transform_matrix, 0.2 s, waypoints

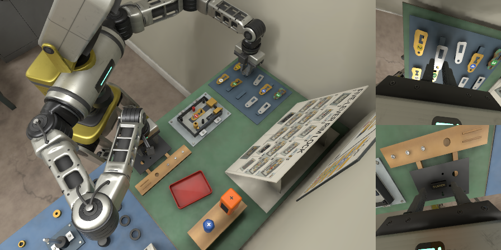R 249 -106 51, 0 0 -100, -49 -87 0, 61. L 512 332 49, 0 0 -100, 87 -50 0, 20. Base. Camera 551 -396 896, -20 43 -88, 95 31 -6
right matrix: 0.870 -0.493 0.004 0.249 -0.493 -0.870 0.001 -0.106 0.003 -0.003 -1.000 0.051; gripper: 0.061
left matrix: 0.496 0.869 -0.001 0.512 0.869 -0.496 -0.001 0.332 -0.001 -0.001 -1.000 0.049; gripper: 0.020
base: 0.000 0.000 0.000

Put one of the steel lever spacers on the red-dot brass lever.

left matrix: 0.496 0.868 -0.015 0.486 0.868 -0.496 0.002 0.287 -0.005 -0.014 -1.000 0.061; gripper: 0.016
